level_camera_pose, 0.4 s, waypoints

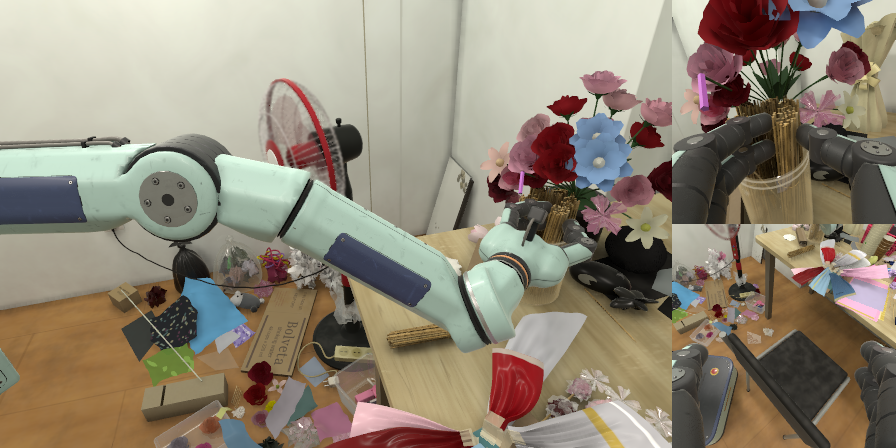R -363 315 -77, 44 66 61, 84 -7 -54, 152, tips 0 -92 177, 15 90 178, -15 90 178. L 312 421 589, 65 12 75, 75 6 -65, 21, tips 0 23 176, 15 -20 178, -15 -20 178. Camera 1346, -4 56 83, 100 8 0
R409579231544566561584493446152t500500500i500500500m500500500 L578605397565512575575506435021t500500500i500500500m500500500

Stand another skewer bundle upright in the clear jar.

L579606398565516574575501434006t500480493i500515495m500516494
